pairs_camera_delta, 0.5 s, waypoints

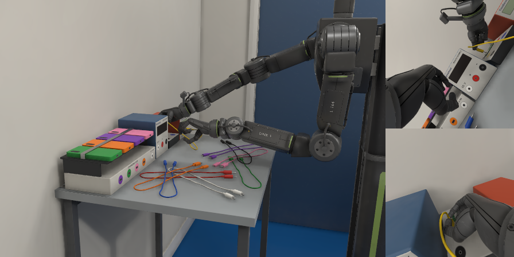R -145 -12 1504, -61 69 -40, -66 -16 73, 0, tips 14 31 90, 16 46 92, 5 37 56, -8 35 51, -18 34 45. L -42 32 1328, -77 61 17, 57 79 -22, 7, tips 15 -26 91, 15 -53 92, 5 -36 62, -9 -34 56, -18 -33 50. Base. Camera 1255, 1 -97 -24

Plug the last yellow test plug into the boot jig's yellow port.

R: position x=+1 y=+10 z=+1 rotation rx=-6.7 ry=-0.7 rz=+2.3 grip=+1 thumb thumb_x=+0 thumb_y=+2 thumb_z=-1 index index_x=+0 index_y=-3 index_z=-1 middle middle_x=+0 middle_y=+0 middle_z=+0 ring ring_x=+0 ring_y=+0 ring_z=+0 little little_x=+0 little_y=+0 little_z=+0 | L: position x=+0 y=+0 z=+0 grip=+1 thumb thumb_x=+0 thumb_y=+1 thumb_z=-1 index index_x=+0 index_y=+0 index_z=-1 middle middle_x=+0 middle_y=+0 middle_z=-1 ring ring_x=+0 ring_y=+0 ring_z=+0 little little_x=+0 little_y=+0 little_z=+0 | base forward=+0 left=+0 turn_left=+0.0
